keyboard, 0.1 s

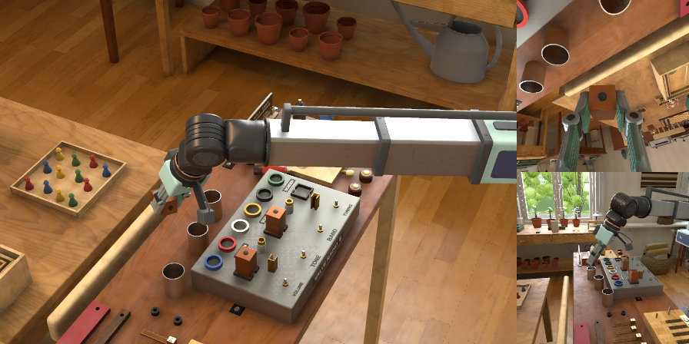R -184 1045 1130, -38 88 29, -82 -17 -55, 29. Base. Camera 1204, -1 65 76, 100 1 0

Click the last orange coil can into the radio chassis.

> d15 f2 w8 k6 e3 x29
